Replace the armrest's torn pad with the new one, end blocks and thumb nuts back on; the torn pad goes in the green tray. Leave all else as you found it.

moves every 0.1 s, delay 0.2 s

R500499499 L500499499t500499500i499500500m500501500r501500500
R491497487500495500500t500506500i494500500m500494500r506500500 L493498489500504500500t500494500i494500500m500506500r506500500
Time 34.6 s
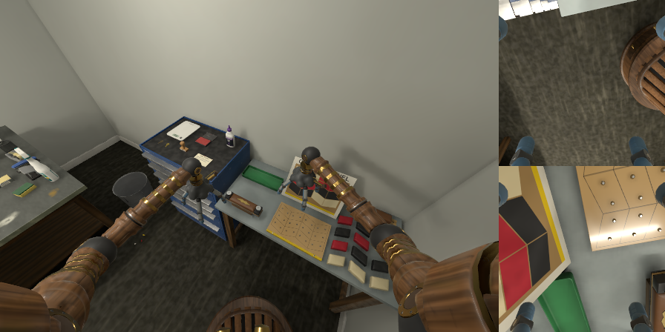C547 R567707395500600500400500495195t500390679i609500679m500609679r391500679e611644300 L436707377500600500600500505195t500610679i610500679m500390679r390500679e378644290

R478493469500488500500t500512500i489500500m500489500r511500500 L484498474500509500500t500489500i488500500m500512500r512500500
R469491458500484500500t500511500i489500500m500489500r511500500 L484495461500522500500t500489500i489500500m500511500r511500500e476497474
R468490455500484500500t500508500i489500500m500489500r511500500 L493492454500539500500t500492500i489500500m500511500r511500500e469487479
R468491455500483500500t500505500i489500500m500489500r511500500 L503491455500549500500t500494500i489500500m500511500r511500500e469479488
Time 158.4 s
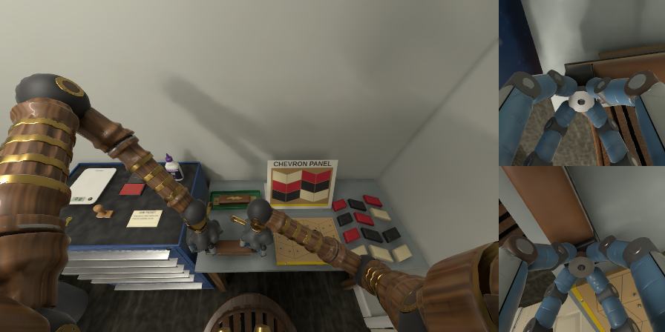C547 R506697319500600500594500535023t500478678i521500678m500521678r479500678e596662282 L453697318500600500579500561022t500520678i521500678m501479678r479499678e394543338

R500499499499495501500t500499500 L500499499500495500500i501500500e495503498
R501499499500495501500t500498500i502499500m501501500r499500500 L500499499500495500500t500502499i501500499m499499499r498500499
R501499499500492500500t500498500i502499500m501502500r498500500 L501499499500492500500t500502499i502500499m499498499r498500499
R500499499500476500500t500496500i505500500m500505500r495500500 L501499498500475500500t500505500i505499500m499495500r495501500
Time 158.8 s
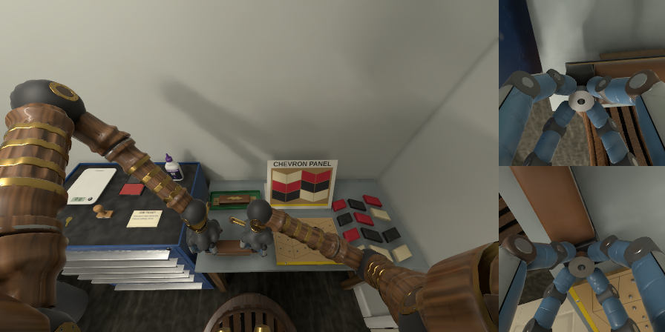C547 R505697319500600500591500541026t500477678i523500679m499523679r477499679e598659286 L453697319500600499575500566026t500522678i523500679m501477679r477499679e389546337

R500499499500458500500m500505500e517472536 L500500498500458500500t500505500i506499500m499494500r495501500
R500499499500449500500t500497500i504500500m500504500r496501500 L499500499500450500500t500504501r496501501
R500500499500448500500i502500500m500503500 L500500500500448500500m500498501
R500500499499448500500e513461540 L500500499500448501500t500501501i501500501
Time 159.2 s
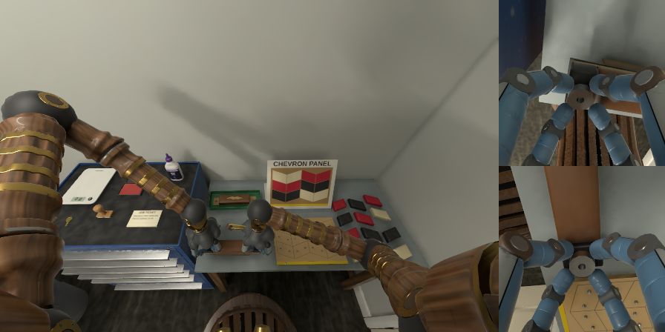C547 R505696319500600500570500571034t500473678i527500679m500526678r473499679e602653295 L453696318500600499546501589035t500527678i527500678m500472678r473499678e381552334

R501499499499448500500 L500500498500449501500r499500500
R501499499499448501500r499500500 L501500499501449500500m500501500
R501499499499448501500e505459534 L501500499501448500500
R501499499499448500500 L501499499500448501500
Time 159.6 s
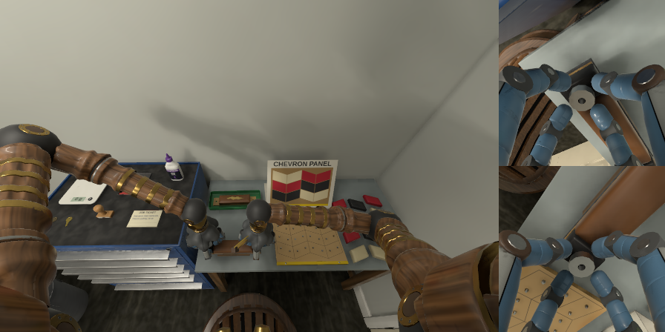C547 R505697319501600501497499600038t500471678i529500679m500529678r471500679e608636313 L453696318500600499468501595039t500529679i530500679m500470679r471500679e367568325

R500500499499449500500 L500499499500449501500e484535478
R501500500499449500500 L500500499500449500500
R501499500499448500500 L501500499500449500500
R501499499499448501500e492459524 L501500499500449501500
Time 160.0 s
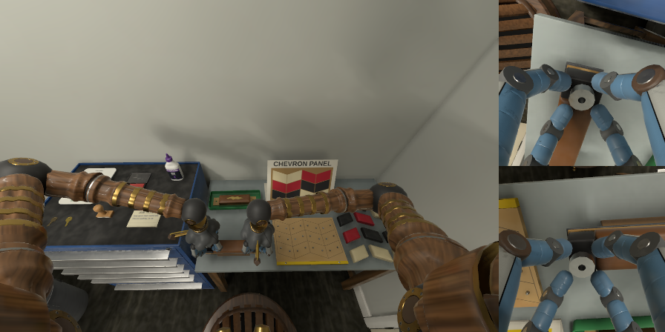C547 R505697319501600500420500560038t500471678i529500679m500529678r471500679e607614330 L453696318500600499406501533038t500529679i530500679m500471679r471500679e356588311

R501499499500449501500 L501500499500448501500
R501499499500449500500 L500500499501448501500
R500499499499449500500 L501500499501449501500e499539473
R500499499499449500500 L501500498500449501500
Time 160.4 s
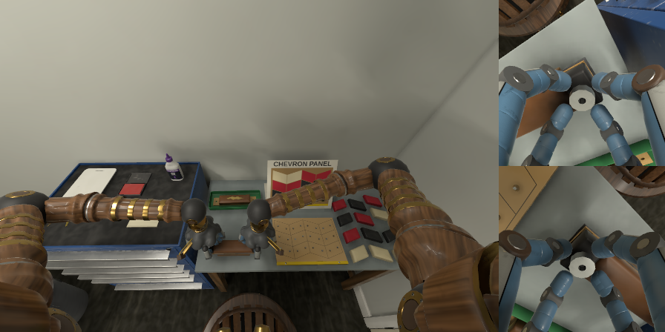C547 R506697319500600500400500494038t500471678i529500679m500529678r471500679e604601338 L453696318501600499406500465038t500529679i530500679m500471679r471500679e353602302

R501499500500448500500e481461517 L501499499500448500500
R501499499500448500500 L501499499500448500500
R501499499499449500500 L500500499500449501500
R501499499499449500500 L501500499500449501500
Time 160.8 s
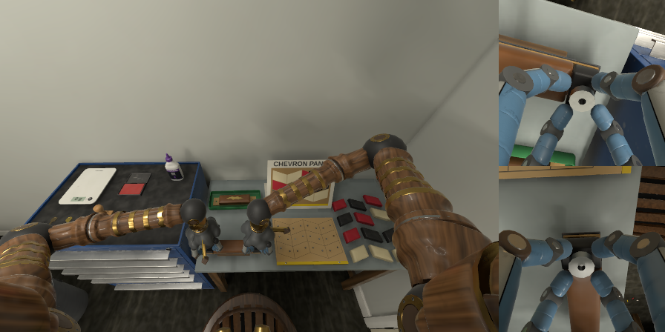C547 R505696319500600500435500424039t500471678i529500679m500529678r471500679e596585346 L453696318501600499460499408038t500529679i530500679m500471679r471500679e353620288

R501499499500448500500e474466510 L501500499500449501500
R501499499500448500500 L501500499500449501500e522537471
R500499500500449500500 L501499499501448501500
R501499499499449500500 L501499499501448501500
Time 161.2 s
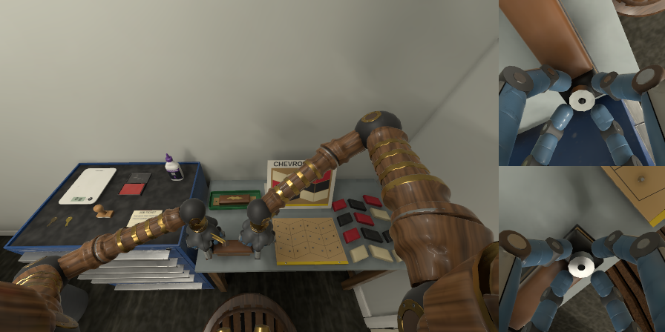C547 R505696319500600500509500400039t500471678i529500679m500529678r471500679e586569352 L453696318501600499538498407038t500529679i530500679m500471679r471500679e360638273

R501499499499452500500e471471503 L501500498500453501500
R501499500500471501500 L501500498500471501500
R501499500500491501500
R501500499500499500500
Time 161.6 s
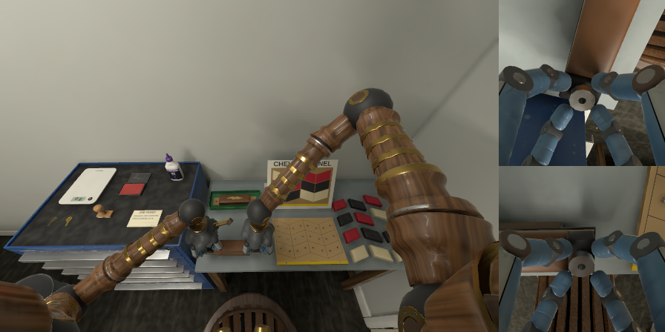C547 R506696319501600500576500435039t500471678i529500679m500529678r471500679e573556354 L453696318502600499592498461038t500529679i530500679m500471679r471500679e372654258

L502499500500501501500
hold
hold
R501499498500500500500t500502500i498500500m500498500r502500500e503502500 L500500498500499500500t500497500i497500500m500503500r502500500e496496504
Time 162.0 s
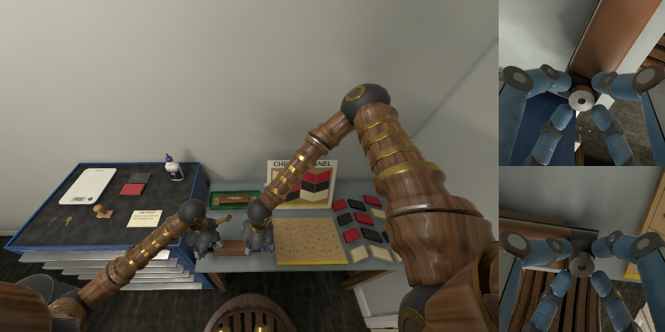C547 R505697319500600500581500442039t500471678i529500679m500529678r471500679e572555354 L453696319501600500595499469038t500529679i530500679m500471679r471500679e374656257

R501499498500499500500t500507500i492500500m500492500r508500500e507505499 Lt500495500i491500500m500506500r508500500e493494507
R501500499500498500500t500503500i498500500m500498500r503500500e505503500 L500499499500499500500t500495500i494500500r510500500
R501500500500498500500t500503498i493500497m500494497r506500497e501500500 L501499500500498500500t500495500i494500500m500506500r505500500
Rt500507496i488500494m500489494r511500494 L501499499500498500500t500495500i495500500m500506500r504500500
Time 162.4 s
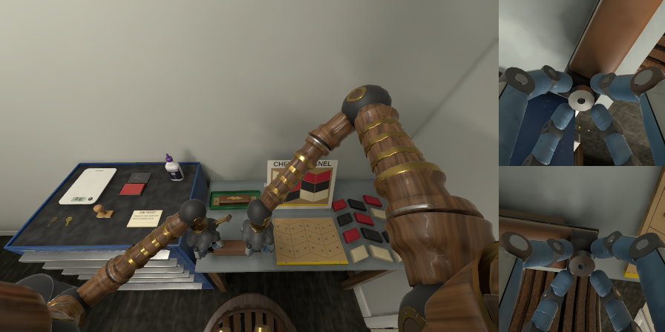C547 R505696319500600500582500442033t500474678i527500679m500527679r473500679e573556354 L453697318500600499595499469033t500526679i527500679m500473679r473500679e373654259

R501499499500499500500t500508496i487500494m500487494r513500494 Lt500498499i495500498m500504498r505500498
R501499498500498500500m500489496 L500500499500499500500t500495496i490500494m500509494r511500494
R501499498500502500500t500507497 L500500499500502500500t500492494i486500491m500513491r515500491
R500499499500522500500i488501494m500490495 L501499499501522500500m500512493r514500492
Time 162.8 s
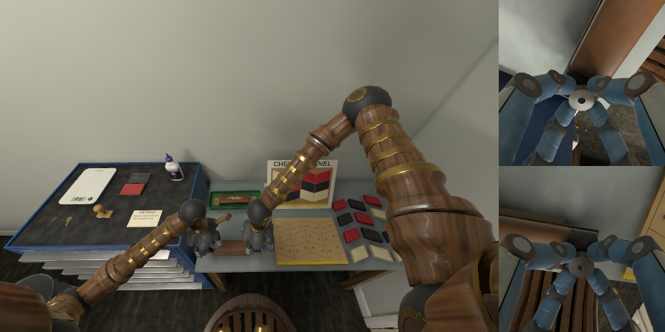C547 R506697319500600500583500444025t500477677i522500677m500522677r477500677e573556354 L453696318501600499596499472025t500522680i522500680m500478680r478500680e373654259

R500499499500543500500t500508497 L501499499501543500500t500492496i487500493r513500493
R501499499500552500500t500509496i486501493m500488494r513500494 L501499499500552500500i486500493m499512494r514500493
R501499499501553500500t500510495i484500492m500486492r515499492 L501498499500553500500t500491496i484500492m499514493r516500492e472459538
R501499498501553500500i483500491m500484491r516499491 L501498499500553499500t500490495i482500491m499516492r517500491
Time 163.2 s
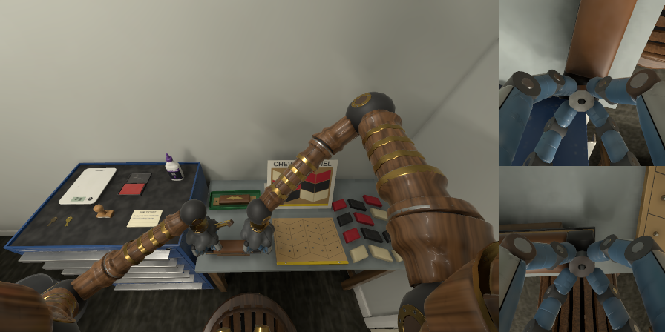C547 R506696319501600500561499421025t500477677i522500678m500522677r478500677e579562353 L453697318500600500582500442023t500522678i522500678m501479678r479500678e367648264

R501499498501553500500 L500499499500553499500t500489495i481500490m500517491r519500490
R501499499500553500500m500485492e524533488 L500499499500554499500
R501499499500554500500t500511494 L501498499499554500500
R501499499501554500500 L501499499499553500500
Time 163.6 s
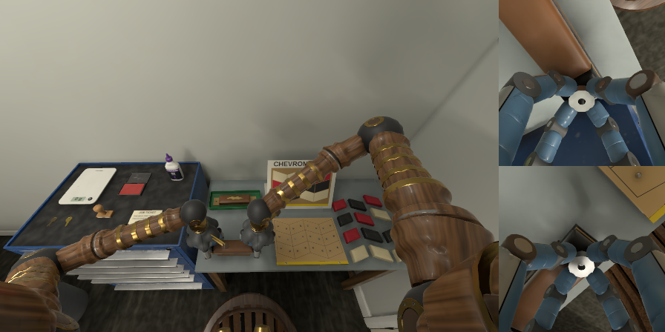C547 R506696319500600500483500401025t500477678i522499678m500522677r478500677e592577349 L453697318500600500513500401023t500521678i521500679m500479678r479500678e356630280

R501499499501553500500 L501499499500553499500e495456532
R501499499500553500500 L501499499500553499500
R501499499500553500500e515536480 L500499499500553499500
R501499498501553500500 L501499499500553499500
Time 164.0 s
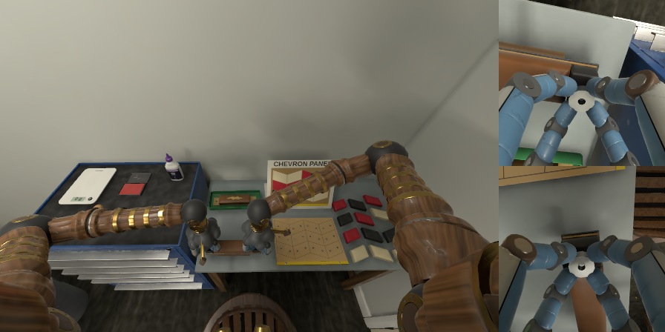C547 R506697319500600500416500446024t500478677i522500678m499522677r478500677e601594342 L453697318500600500436500423023t500521678i521500679m500479678r479500679e353611295

R501499498501553500500 L501499498500553500500
R501499499500553500500e509538475 L501499498500553500500
R501499499500553500500 L501499499500553500500
R501499498500553500500 L500499499500553500500e518458528
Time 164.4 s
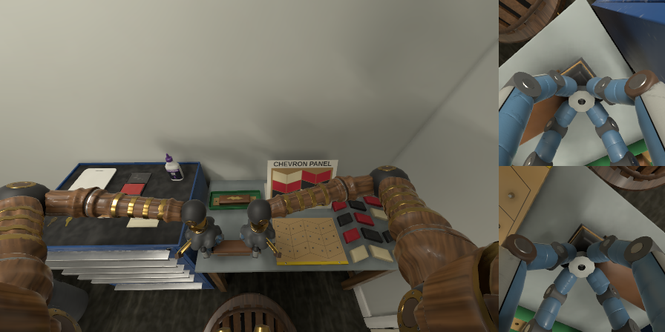C547 R506697319500600500406500535024t500478677i522500678m499522677r478500677e609615329 L453697318500600500400500505022t500521678i521500679m500479678r479500679e357588312

R501499498501553500500 L500499498500553500500
R501499498501553499500e497538469 L501499499499553500500
R501499498500553499500 L500499499499553500500
R501499498500553500500 L500499499500553500500
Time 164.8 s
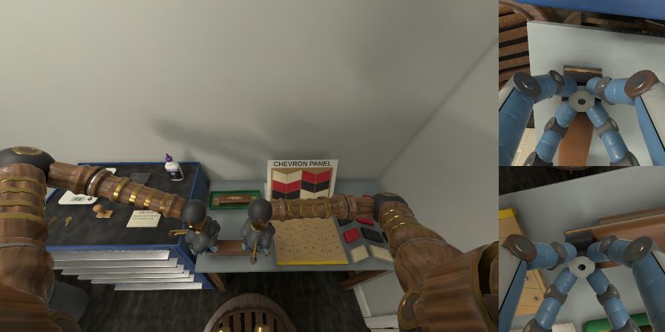C547 R505696319499600500452500588024t500478677i522500678m500522677r478500677e610629318 L453697318500600500428500570022t500521678i521500679m500479678r479500679e363575321

R501499498501553500500 L500499498500553500500
R501499498501553499500e485536462 L500499499500553500500
R500499498500553499500 L500499499500553500500
R500499498500553499500 L500499499500553500500e541464518
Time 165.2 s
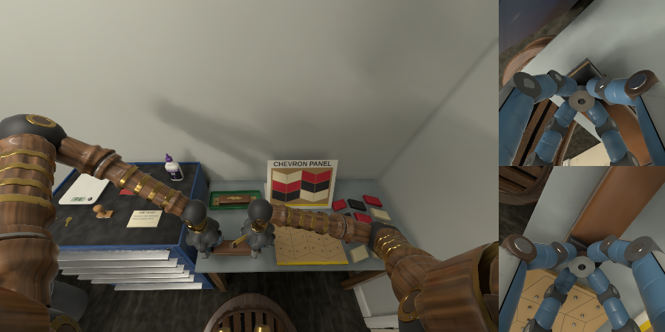C547 R505697319499600500532500595024t500478677i522500678m500522677r478500677e606647301 L453697318500600500502500600022t500521678i521500679m500479678r479500679e375559330

R501499498501550500500e478527464 L500499499500550500500
R501499498501530500500 L501499499500531500500
R500499498501510499500 Le507496502
L500499499t500491495i484500491m498513493r516501491
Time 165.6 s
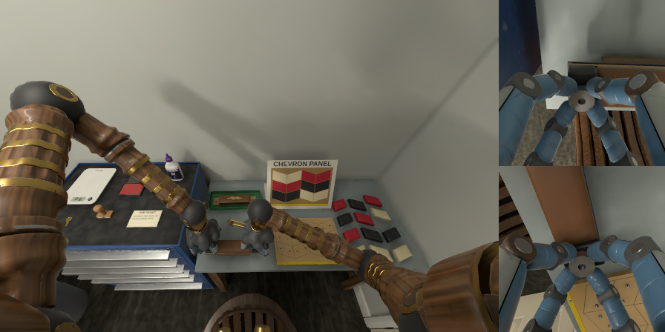C547 R505697319499600499590501543024t500478677i522500678m500522677r478500677e597661284 L453697318501600500574500568022t500521678i521500679m500479678r479500679e391545338

Lt500490494i482500490m498515492r518501490
R500499498500498500500t500508496i487500493m500489494r512500494 Lt500494496i489500494m499509495r511501494
R501499498500497500500t500503499i496500498m500496498r504500498e504495507 L500499499500498500500t500498499i496500498m500503498r504500498e496502499
R500499499500496500500t500499500i501500500m500501500r499500500e507492512 L500498499500496500500t500500501i501500500m500499500r499500500e491506497
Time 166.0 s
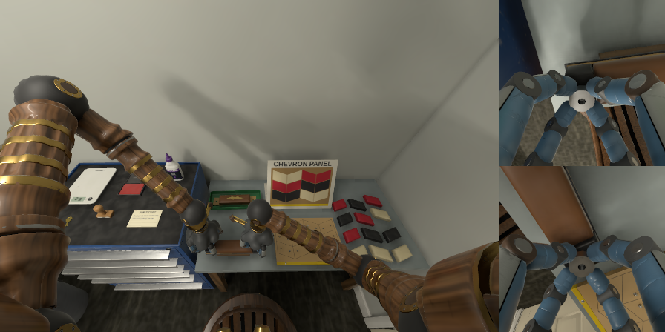C547 R506697319500600500594500534024t500478677i522500678m500522677r478500677e596662282 L453697318501600500579500561023t500521678i521500679m500479678r479500679e393544338

R500499499500495500500t500499500i501500500m500501500 L500498499500495500500t500501500i501500500m500499500r499500500e493505497
R500499499500495500500t500498500i501500500m500502500r498500500 L500499499500495500500t500502500i501500500m500499500r499500500e495504498
R501499499500495500500t500498500i502500500m500502500r498500500 L501499499500496500500t500502499i502500499m500498499r498500499e497503499
R501499499500491500500r498500500 L501499499500493500500t500505500i506499500m500495500r494500500
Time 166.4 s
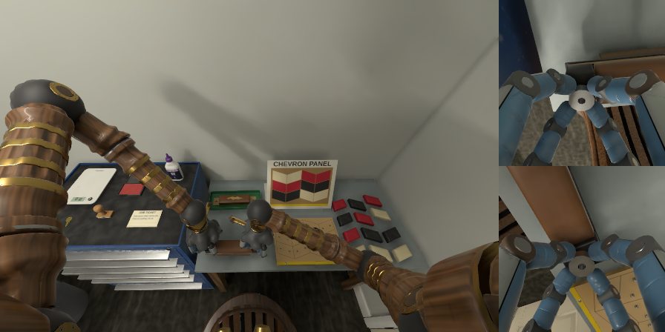C547 R505697319500600500592500539028t500476678i524500678m499524678r477499678e598660286 L453697318501600500575500566026t500523679i523500679m501477679r477499679e389546337

R500500499500475500500 L500499499500475500500m500495500r494501500
R500500499500457500500t500499500i502500500m500502500r498500500 L500500499500457501500i504500500
R500499499499449500500t500498501i503500501m500503501r497500501e520466542 L500500499500450501500m499498501
R500499499499448501500t500497501 L500500499500449500500t500501500
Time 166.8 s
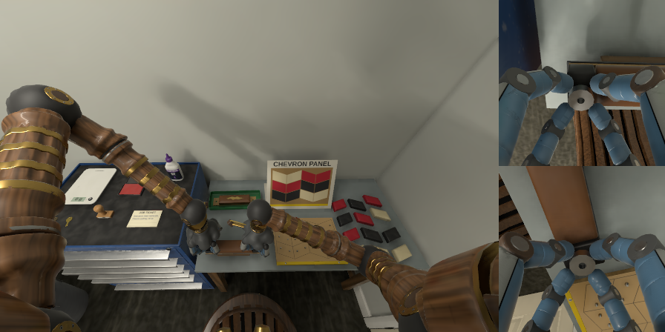C547 R505697319501600500582499557031t500474678i526500678m499525678r475499678e600656290 L453697319501600499561500579035t500528679i528500679m501473678r473499679e384549336

R500499499499448501500i502500500m501502501r498501501e514461540 L500500498500448500500
R500499499499448500500i501500500 L500499498501448500500
R500500499499448500500m500501500r499500500 L501499499501449500500
R501500499499449501500m500501500e504459534 L501500499500449500500
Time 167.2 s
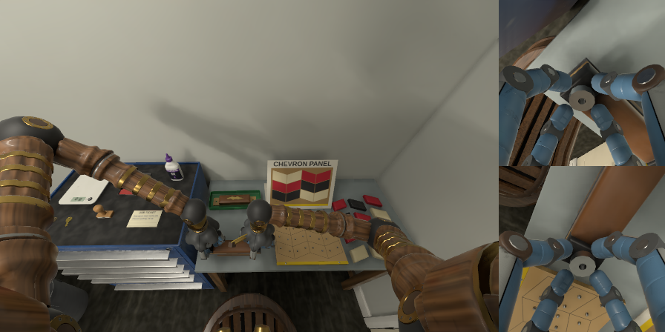C547 R506696319500600501517499598037t500471679i528500679m500528678r472500678e608640308 L453697318500600499487501599038t500529679i529500679m500471679r471500679e370564327

R501499499499449501500r499500500 L501500499500448501500
R501499499499448501500 L500500499500448501500e486536478
R501499499499448500500 L500500499500449500500
R500499500500449500500 L500500499500449500500
